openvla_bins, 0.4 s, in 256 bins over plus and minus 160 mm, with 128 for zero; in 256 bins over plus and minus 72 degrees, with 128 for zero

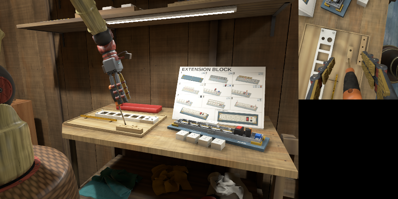R -110 -10 908, 32 94 15, -19 22 -96, 70. Base. Camera 1130, -2 -98 -21

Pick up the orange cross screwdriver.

101 135 135 128 128 128 135 128 128 128
